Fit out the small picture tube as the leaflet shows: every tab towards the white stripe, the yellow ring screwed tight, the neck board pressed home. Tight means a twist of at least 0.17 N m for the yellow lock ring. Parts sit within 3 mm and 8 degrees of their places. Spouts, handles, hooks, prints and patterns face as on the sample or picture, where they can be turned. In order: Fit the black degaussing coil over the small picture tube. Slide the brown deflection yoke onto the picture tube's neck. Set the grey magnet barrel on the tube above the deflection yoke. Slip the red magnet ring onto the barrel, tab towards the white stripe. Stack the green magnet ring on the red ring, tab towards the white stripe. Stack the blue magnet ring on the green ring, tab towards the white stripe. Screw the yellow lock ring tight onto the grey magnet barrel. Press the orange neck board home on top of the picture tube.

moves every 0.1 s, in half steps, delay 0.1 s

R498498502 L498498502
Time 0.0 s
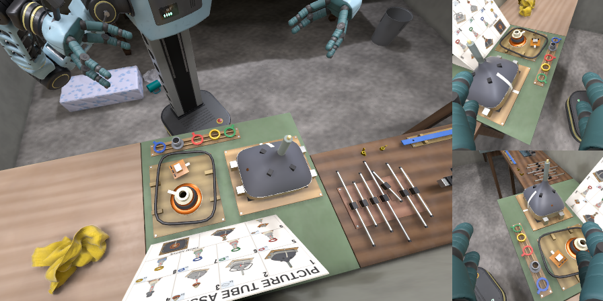C564 R428585358584553486483501401112t519434631i519566631m481566631r481434631e348620387 L552591382433556451444505583112t519566631i519434631m481434631r481566631e558595470

B504501495
B513502482
R502500500 B527503464
L503504495 B539504448
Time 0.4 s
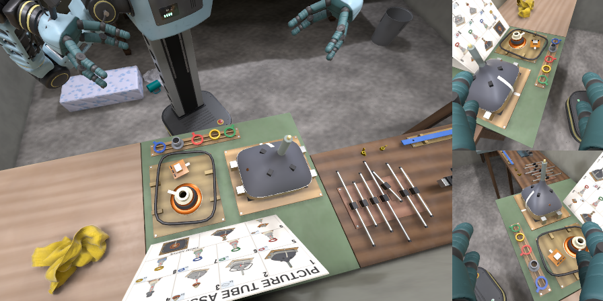C564 R426584356583553483480501402112t519434631i519566631m481566631r481434631e348620388 L550591377431556453447505584112t519566631i519434631m481434631r481566631e559595466

B548505437
B551505432
B550505433
B545505439
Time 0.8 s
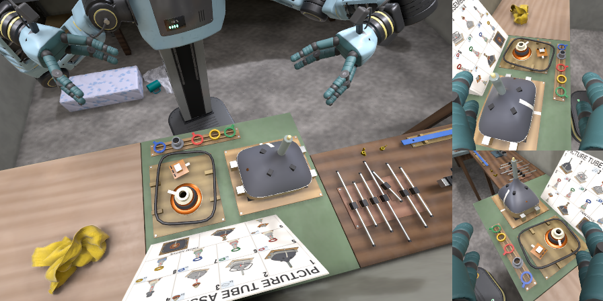C564 R419585343579553469463501407112t519434631i519566631m481566631r481434631e346620389 L545592341424556467463504593112t519566631i519434631m481434631r481566631e568595431

B537504450
R497498508 B525503466
B512502484
hold
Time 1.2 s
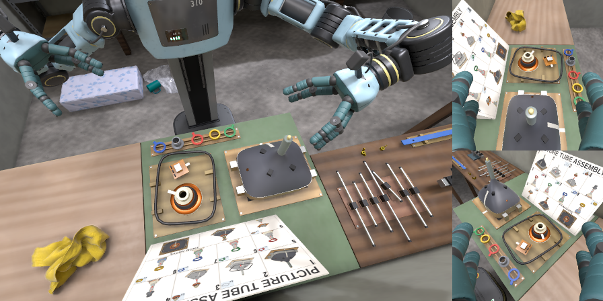C564 R411585335574553459451501413112t519434631i519566631m481566631r481434631e345621391 L535592317420556477475504597112t519566631i519434631m481434631r481566631e571595400

hold
hold
hold
hold
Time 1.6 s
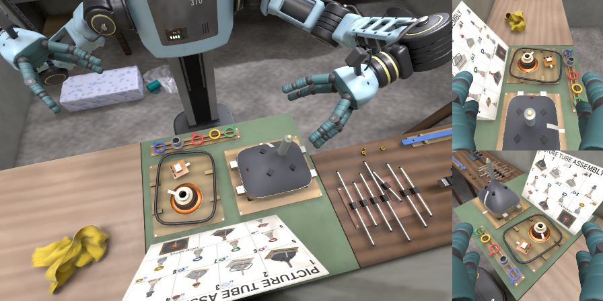C564 R411585337574553459451501413112t519434631i519566631m481566631r481434631e345620392 L535591318420556477475505597112t519566631i519434631m481434631r481566631e571595399

hold
hold
hold
hold
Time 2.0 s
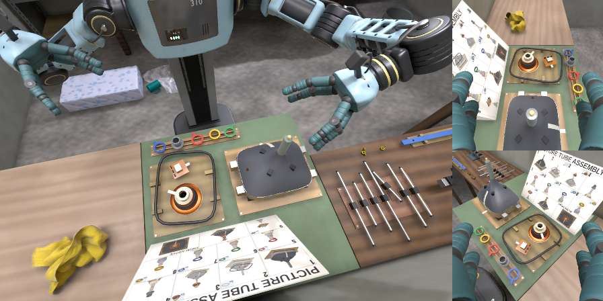C564 R411585336574553459451501413112t519434631i519566631m481566631r481434631e345620392 L535591318420556477475505597112t519566631i519434631m481434631r481566631e571595399

hold
hold
R502500502
R504502501504500499500
R512508500510502497500e505502489
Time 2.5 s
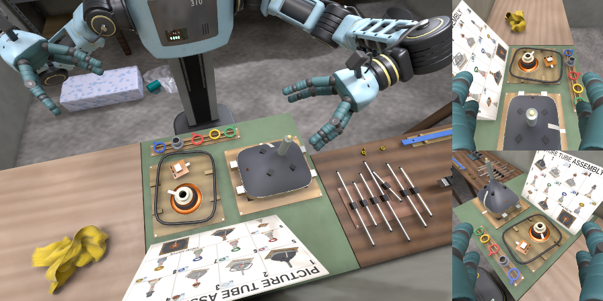C564 R411585336574553459451501413112t519434631i519566631m481566631r481434631e345620392 L535591318420556477475505597112t519566631i519434631m481434631r481566631e571595398

R520514497518504496500e509506481
R530520496525506493500e516510472
R540526495531506494500e519510465
R550530493537508493500e523508459
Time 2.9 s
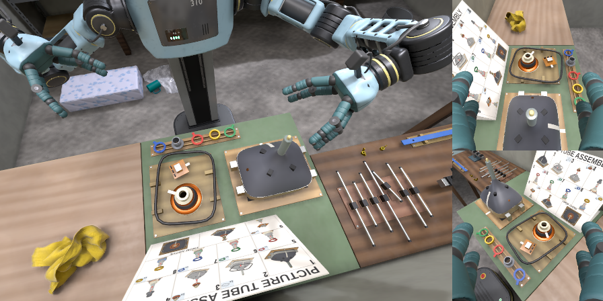C564 R413587336575554462450509414112t519434631i519566631m481566631r481434631e346621389 L535591318420556477475505597112t519566631i519434631m481434631r481566631e571595398

R560534496544510494500e528508450
R570538499548512498500e533506443
R581542503553512501500e538502436
R590544508553514507500e543496430
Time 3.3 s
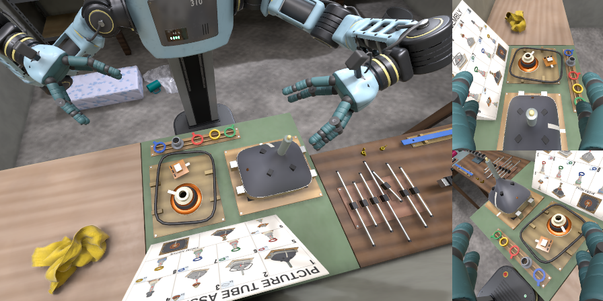C564 R423593335575560472446532422112t519434631i519566631m481566631r481434631e352622380 L535591318421556477475505597112t519566631i519434631m481434631r481566631e571595399

R595548513554518513500e546488425
R597550519553522519500e552480420
R598554525550526526500e554472420
R595558528545532532500e554462422
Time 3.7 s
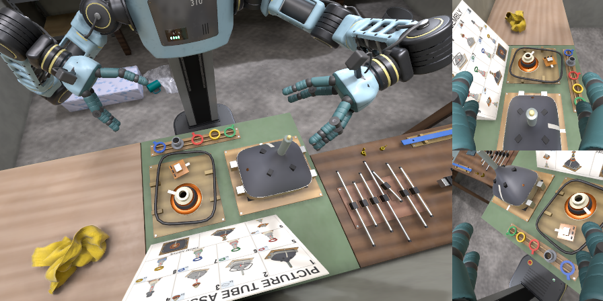C564 R438601336568571485436548440112t519434631i519566631m481566631r481434631e359620368 L535591318421556477475505597112t519566631i519434631m481434631r481566631e571595399

R585562531537536537500e555452426
R573564530530542544500e555442428
R558568526521548548500e552432434
R541570521511554551500e550424441
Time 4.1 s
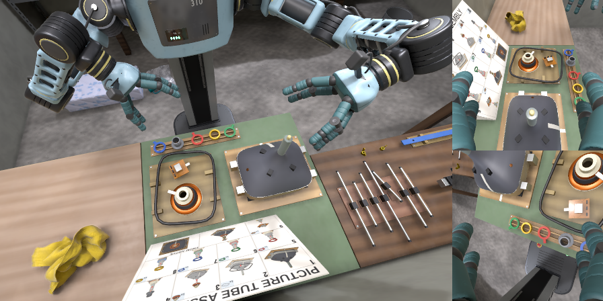C564 R450610340553584490420546461112t519434631i519566631m481566631r481434631e365614359 L535591318421556477475505597112t519566631i519434631m481434631r481566631e571595399

R522570511501560550500e548418451
R502566502491564550500e539414458
R485562490482566547500e534414467
R469554478473566542500e529414476
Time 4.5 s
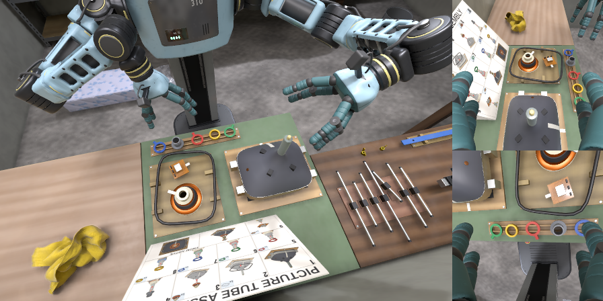C564 R454623342520596480402519493112t519434631i519566631m481566631r481434631e374599349 L535591318420556477475505597112t519566631i519434631m481434631r481566631e571595399

R456546470467566539500e528414484
R447536463462564533500e525414491
R440526460460560530500e522420495
R436514458461554525500e516430500
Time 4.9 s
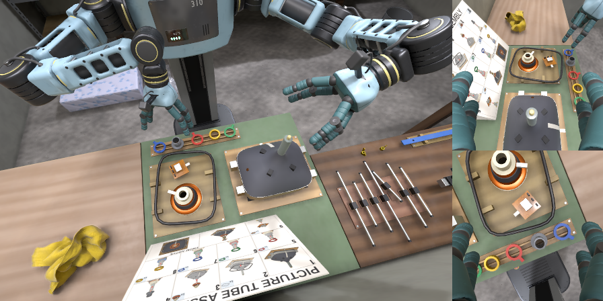C564 R449629337493593465403502523112t519434631i519566631m481566631r481434631e377589347 L535591318420556477475505597112t519566631i519434631m481434631r481566631e571596398

R436506460463546521500e515438504
R441502464464540517500e509448505
R449498469467532512500e507456505
R458496475475526509500e507466505
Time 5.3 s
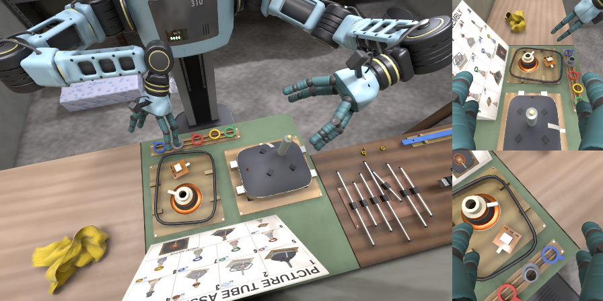C564 R439631331471582451412497548112t519434631i519566631m481566631r481434631e379579347 L535591318420556477475505597112t519566631i519434631m481434631r481566631e571595399

R470496484483518506500e505476503
hold
hold
R496498501
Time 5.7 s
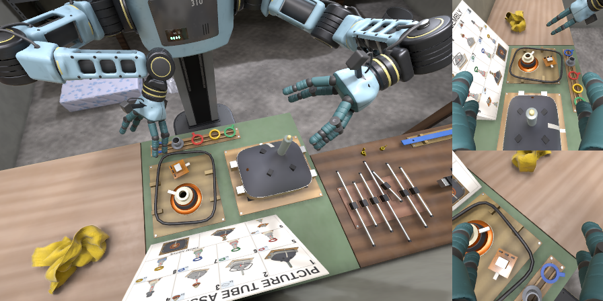C564 R433630327461575446419500558112t519434631i519566631m481566631r481434631e380574348 L535591318420556477475505597112t519566631i519434631m481434631r481566631e571595399

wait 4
R498498502
R499498504
hold
hold
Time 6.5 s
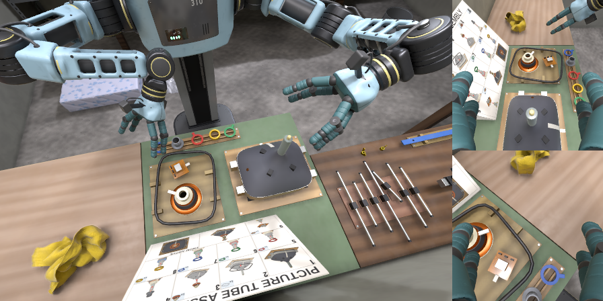C564 R433630327461575446419500559112t519434631i519566631m481566631r481434631e380574348 L535591318420556477475505597112t519566631i519434631m481434631r481566631e571595399

hold
Rt500501500i500499500m500499500r500501500 L496500503t500499500i500501500m500501500r500499500
R498502502t500512500i500488500m500488500r500512500 L485502496500498500500t500488500i500512500m500512500r500488500
R498504502498500500500e504492501 L472504490500494500500
R497506505t500511500i500489500m500489500r500511500e506484503 L451510478502490500500t500489500i500511500m500511500r500489500
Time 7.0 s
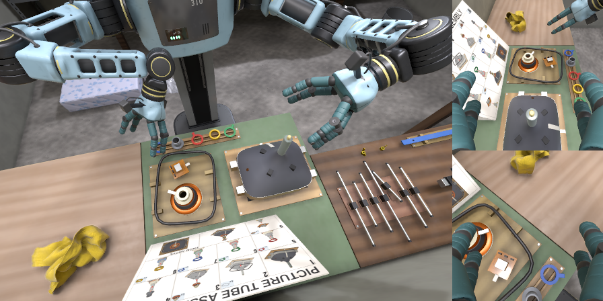C564 R433630327461575446419500559098t519443632i519557632m481557632r481442632e380574348 L534592317421556476474504597098t519557631i519442632m481442632r481558632e571595398

R497508505t500511499i500490499m500490499r500510499e506482503 L435514468502486498500t500489500i500511500m500511500r500489500
R497510506t500511500i500489500m500490500r500511500e504486501 L422518462502484498500t500489500i500511500m500511500r500489500
R497512506t500511500i500489500m500489500r500511500e506486501 L418522459502484498500t500489500i500511500m500511500r500489500
R497514506t500512500i500489500m500489500r500511500e508486501 L416524459502482500500t500489500i500511500m500511500r500489500
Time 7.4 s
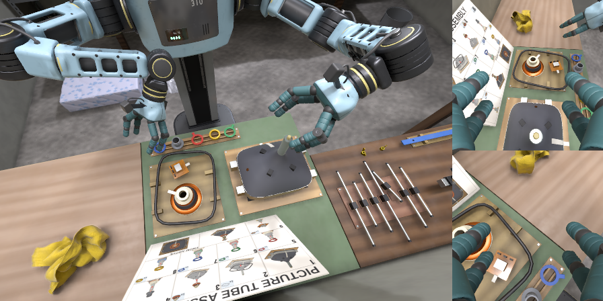C564 R432632328461574446419500559074t519456631i519546631m481546631r481454631e381571349 L524594312423557471467504594074t519544631i519454631m481454631r481546631e568597396

R499512506t500512500i500489500m500489500r500511500e508486501 L418528459502482500500t500489500i500511500m500511500r500489500
R499512506t500512500i500489500m500489500r500511500e508490501 L418530459502480500500t500489500i500511500m500511500r500489500
R499512506t500512500i500489500m500489500r500511500e506498499 L420532458502480498500t500488500i500511500m500511500r500489500
R497512506t500511500i500488500m500488500r500512500 L422536458502480498500t500488500i500512500m500512500r500488500
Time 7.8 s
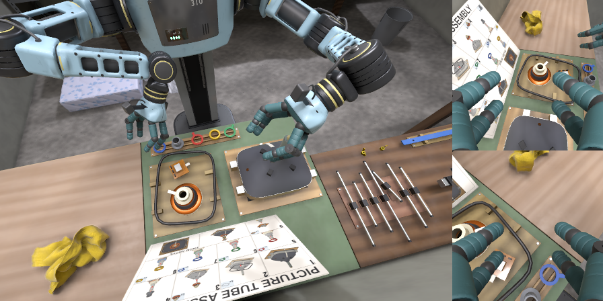C564 R432634328461574446419500559050t519469631i519535631m481535631r481465631e382569349 L512599306426558466459502591051t519532631i519465632m481465632r481535632e566599393

R497512506t500505500i500489500m500488500r500511500 L424540458502480498500t500494500i500512500m500512500r500488500
R497512506t500504500i500494500m500494500r500506500 L426544458502478500500t500495499i500506499m500506499r500494499
R499512506i500498499m500498499r500502499 L428546457502478500500
R499512506t500506499i500492498m500493498r500508498 L430550457502476498500t500493499i500507498m500507498r500493498
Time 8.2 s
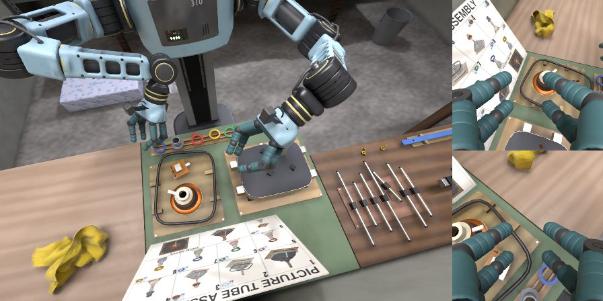C564 R432636329461574446419500559031t519477631i519524632m481524632r481476632e382570348 L501605298431560459450501586031t519523631i519476631m481476631r481524631e561600390

R499512508t500501500i500498500m500498500r500502500 L434554457502476498500t500500501i500501500m500501500r500499500
R499510508t500499500 L438558458502476498500t500496499i500509498m500509498r500491498
R499510506 L442562457502476498500t500503501i500499501m500499501r500501501
R499510506 L446566459502476498500t500502500
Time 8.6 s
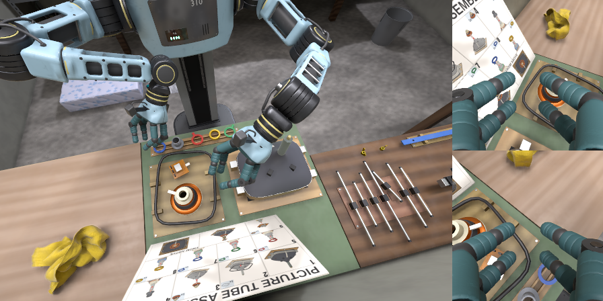C564 R432638330461574446419500559027t519479631i519522631m481522631r481478631e383571348 L491613291437561452440501580022t519519631i519481630m481481630r481519630e555602386

R499510506 L452572460502474498500
R499510506 L456576462502474498500
R499508506 L463580463502474498500
R499508504 L469582466502474498500
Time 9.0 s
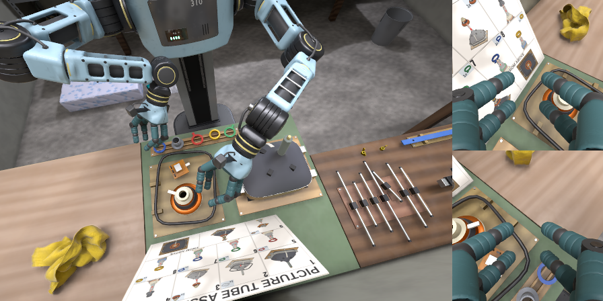C564 R431640330461574446419500559028t519478631i519522631m481522631r481478631e383572348 L483625285445562445430500571028t519522631i519478631m481478631r481522631e549604382

R499508504 L475582467502474498500
L482572474502478498500
R501504504 L487558480502484498500
L494536489502490498500
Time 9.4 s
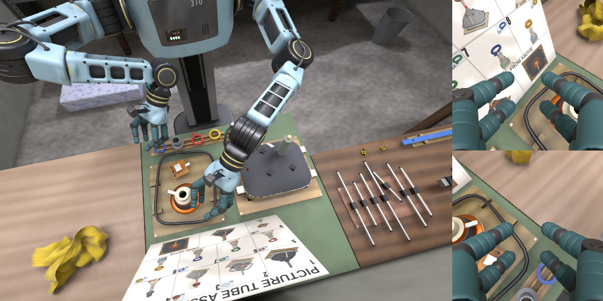C564 R431641331461574446419500559028t519478631i519522631m481522631r481478631e383572347 L479637279452564439421500562028t519522631i519478631m481478631r481522631e542607380

R501500504 L497520496
L500508500500496500500
hold
hold
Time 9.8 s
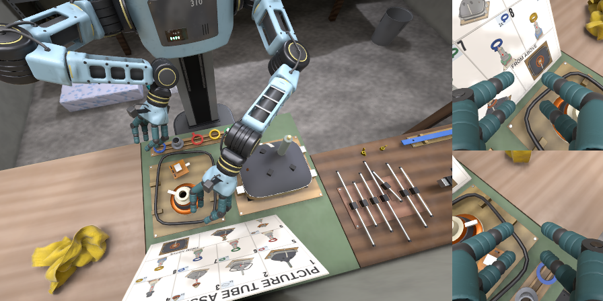C564 R431641331461574446419500559028t519478631i519522631m481522631r481478631e383572347 L479641278455564438419500559028t519522631i519478631m481478631r481522631e540609380

hold
R500500502
R500508502e502510500 L501508504e498510498
R500524502e502526500 L501524504e498528498
R500544502e502544500 L501544504e496546499
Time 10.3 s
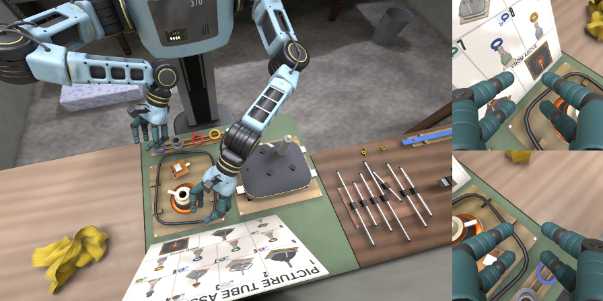C564 R431642331461574446419500559028t519478631i519522631m481522631r481478631e383573347 L479641278455564438419500559028t519522631i519478631m481478631r481522631e540609380

R500560502e504556497 L502560502e496558501
R500566502e506562497 L502564502e496560501
R502562502e504560497 L500562502e496558499
R502552502e502556500 L500552502e498556498
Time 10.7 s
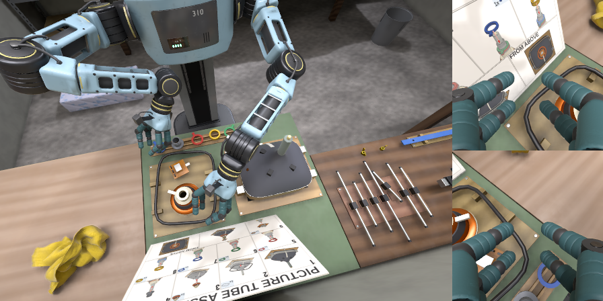C564 R431651331461574446419500559028t519478631i519522631m481522631r481478631e384580347 L479650278455564438419500559028t519522631i519478631m481478631r481522631e540617380

R500536502e498546502 L500536502e498546498
R500520502
hold
hold
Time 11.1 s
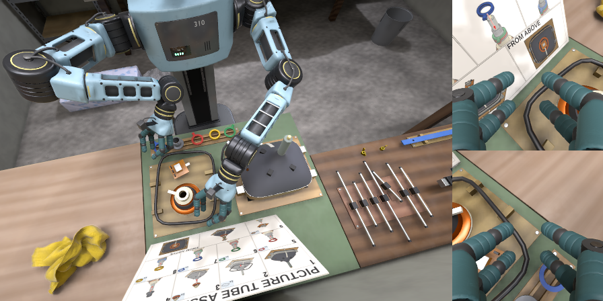C564 R431657331461574446419500559028t519478631i519522631m481522631r481478631e383587347 L479656278455564438419500559028t519522631i519478631m481478631r481522631e540624380

L501500504
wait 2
R500512502t500501500i500498500m500498500r500502500 L502512502500500502500t500499500i500501500m500501500r500499500
R500526502t500504499i500493498m500493498r500507498 L502526502503500504500t500496499i500507498m500507498r500493498
R502544500t500501500i500499500m500499500r500501500 L504546501505500507500t500499500i500501500m500501500r500499500
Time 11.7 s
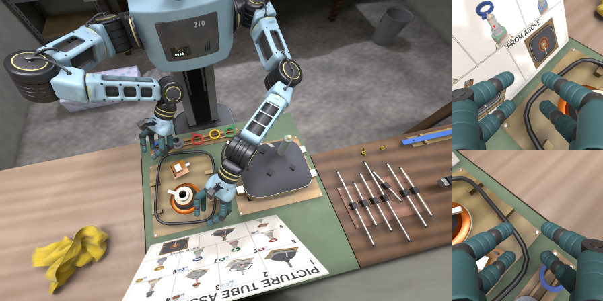C564 R431657331461574446419500559028t519478631i519522631m481522631r481478631e383588347 L479657278455564438419500559028t519522631i519478631m481478631r481522631e540625380

R502558498t500504499i500494498m500494498r500506498 L506558501507500509500t500497499i500505498m500505498r500495498
R502560500t500500501i500502501m500501501r500498501 L506562501505500509500t500500501i500498501m500498501r500502501
R500556500 L504556501
R500546502 L502548502i500498501m500498501r500502501
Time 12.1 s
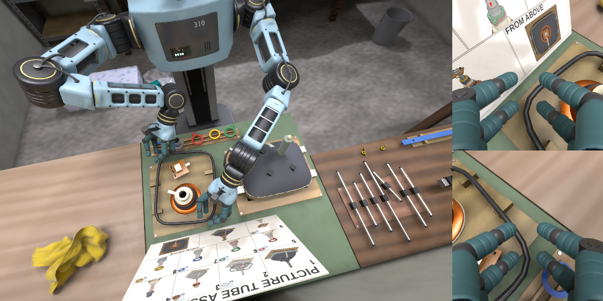C564 R431665330460574446419500559020t519481631i519517630m481518630r481483630e386592346 L479665278452564440419495559021t519519631i519482630m481482630r481518630e538628380

R500538502t500499500r500499500 L501538504
R500526502m500501500 L501526504
hold
hold
